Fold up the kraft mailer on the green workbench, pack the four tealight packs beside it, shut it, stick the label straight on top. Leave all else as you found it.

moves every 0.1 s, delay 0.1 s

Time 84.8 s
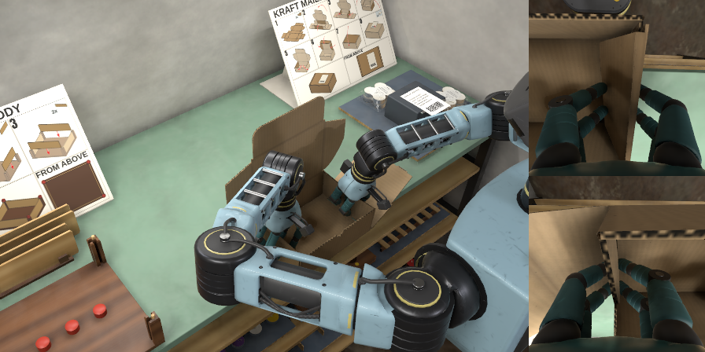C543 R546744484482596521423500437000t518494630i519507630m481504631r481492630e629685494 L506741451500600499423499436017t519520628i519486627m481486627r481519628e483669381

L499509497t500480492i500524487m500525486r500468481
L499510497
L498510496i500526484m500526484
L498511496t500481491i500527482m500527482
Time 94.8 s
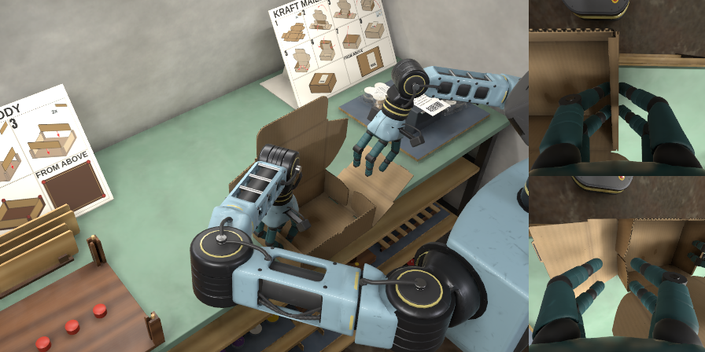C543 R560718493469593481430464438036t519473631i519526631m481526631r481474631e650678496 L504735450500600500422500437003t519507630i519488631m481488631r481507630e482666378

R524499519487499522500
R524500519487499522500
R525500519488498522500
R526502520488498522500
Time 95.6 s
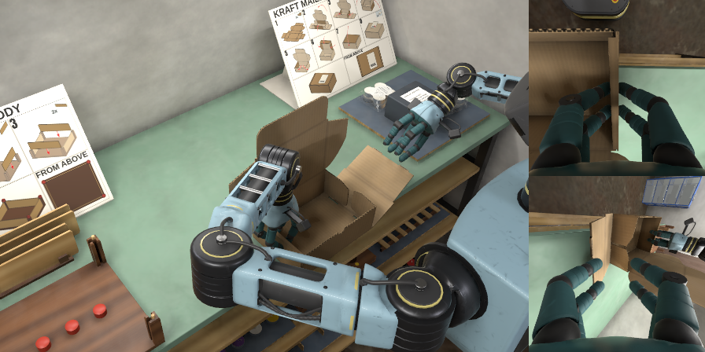C543 R578720508430556456463419455036t519473631i519526631m481526631r481474631e676678486 L504735450500600500422500437003t519507630i519488631m481489631r481507630e482666378

R518548513
R501548499
R489539489
R488523488
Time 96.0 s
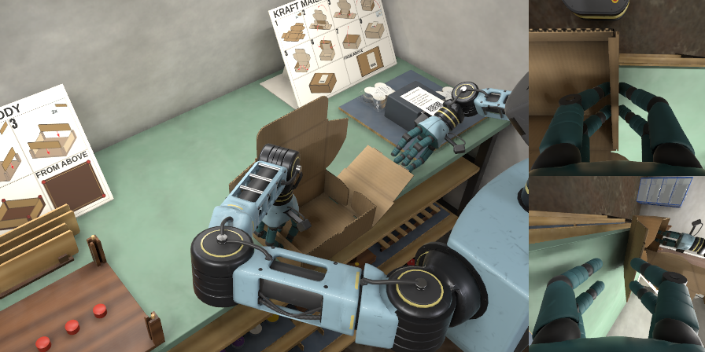C543 R584734513427551455468416457036t519473631i519526631m481526631r481474631e675684484 L504735450500600500422500437003t519507630i519488631m481489631r481507630e482666378

hold
hold
hold
hold
hold
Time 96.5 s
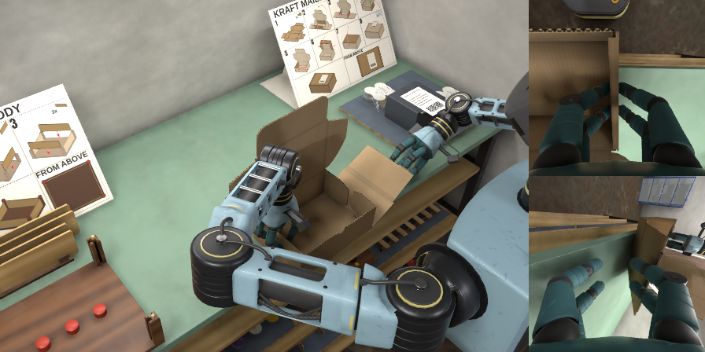C543 R581740510427552455467416457036t519473631i519526631m481526631r481474631e673687484 L504735450500600500422500437003t519507630i519488631m481489631r481507630e482666378

hold
R499499498
hold
hold
R500499498
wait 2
Lr500461467
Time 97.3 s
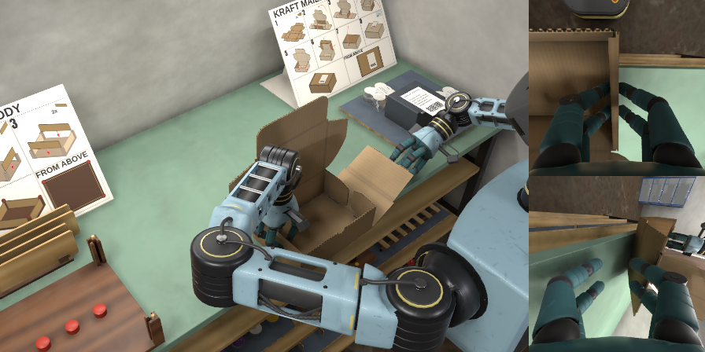C543 R581740510427552455467416457036t519473631i519526631m481526631r481474631e673687484 L504735450500600500422500437003t519507630i519488631m481489631r481507630e482666378

R498494497
R493485493
R488477490500499500500
R486473489
R484473487501499499500t500498500i500502500m500502500r500498500
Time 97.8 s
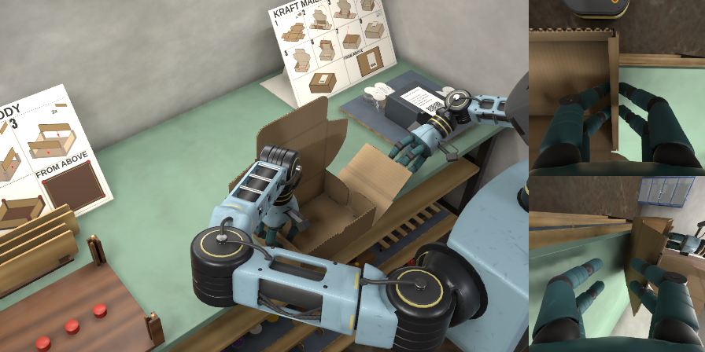C543 R579736508428552455467416457036t519473631i519526631m481526631r481474631e674685485 L504735450500600500422500437003t519507630i519488631m481489631r481507630e482666378

R480473484503500498500
R477474481504499497500t500499500
R476474481505499496500
R475477480505499496500t500496500i500505500m500505500r500496500
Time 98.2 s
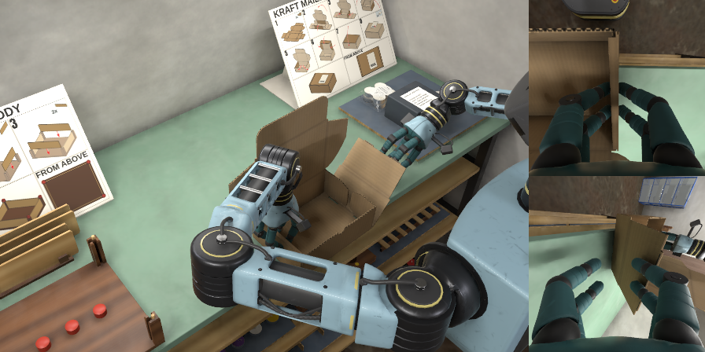C543 R572727504429555456465418454039t519472631i519527631m481527631r481472631e674683486 L504735450500600500422500437003t519507630i519488631m481489631r481507630e482666378

R474482478506499495500m500506500
R472486477507499494500m500506500
R472487476508499493500m500505500
R474490478508499492500t500496500i500504500m500508500r500495500e476498511
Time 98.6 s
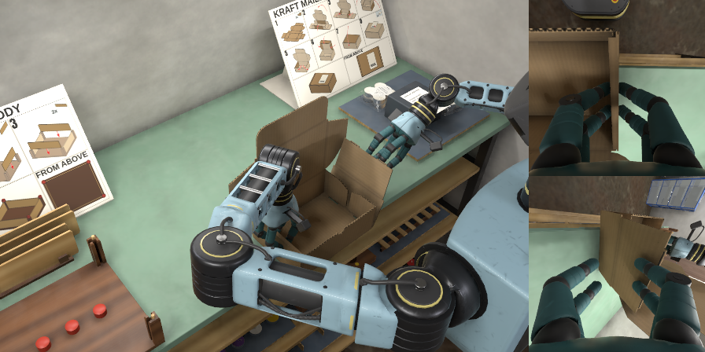C543 R563720497434563459461424448047t519468631i519531631m481531631r481469631e670682488 L504735450500600500422500437003t519507630i519488631m481489631r481507630e482666378

R478493482509498491500m500508500r500496500e475497511
R482497486509497490500m500507500e474498510
R484499488509497490500e471497510
R486501488509498489500t500496500i500504500m500507500r500496500e470497509 L500499499
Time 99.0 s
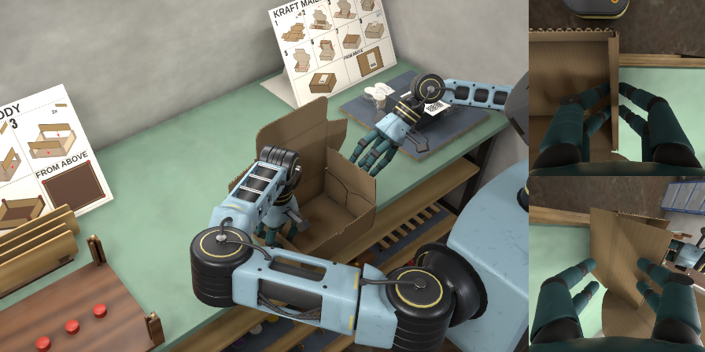C543 R555718490442573465454435439054t519465631i519535631m481537631r481465631e661681492 L504735450500600500422500437003t519507630i519488631m481489631r481507630e482666378

R488504489508500487500i500504500m500507500r500496500
R489506489508501486500 Lt500473483r500461466
R490507490508501485500
R492508491508502485500
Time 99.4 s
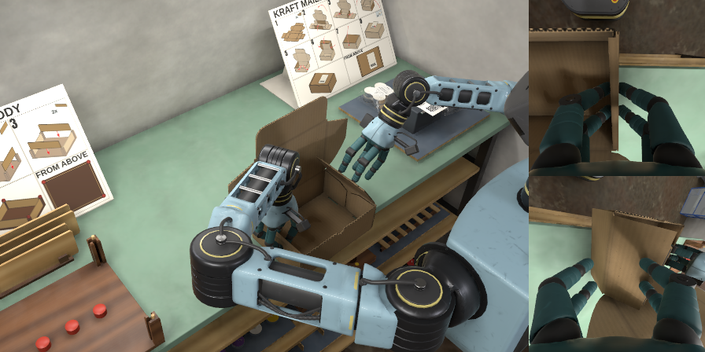C543 R551719487453583471447447434060t519462631i519538631m481541631r481462631e651680495 L504735450500600499422500437003t519507630i519488631m481489631r481507630e482666378

R494509493508503486500m500502501
R496510495508504487500m500500501
R498510495508504488500m500496500
R499510495508504488500m500495500
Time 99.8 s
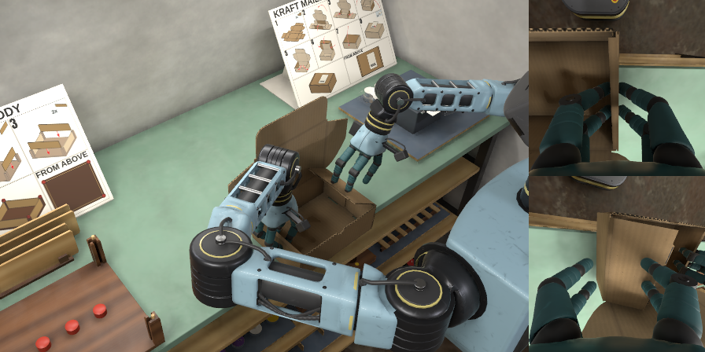C543 R548723485469593481437465431062t519461631i519539631m481544631r481461631e641679496 L504735450500600500422500437003t519507630i519488631m481489631r481507630e482666378

R498510495508504488500i500499500
R498510495508504487500
R498511496508504487500
R498511497507505488500t500505500i500495500m500495500r500505500
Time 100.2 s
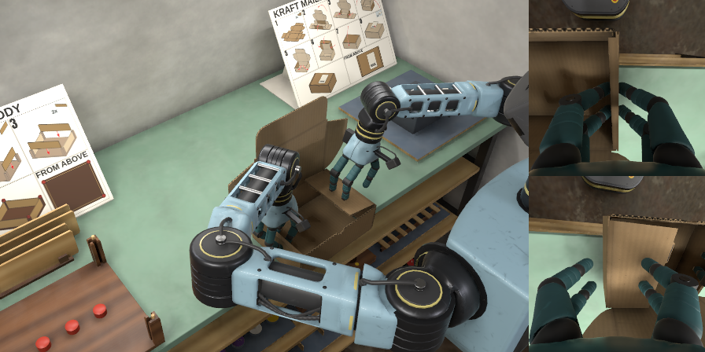C543 R547726484481598490430479432063t519461631i519540631m481540631r481461631e633678496 L504735450500600500422500437003t519507630i519488631m481489631r481507630e482666378

R497513499506506488500i500495500
R496516500505506490500t500505500i500495500m500495500r500505500
R497520500503504493500t500505500i500495500m500495500r500505500
R499524500t500505500i500495500m500495500r500505500
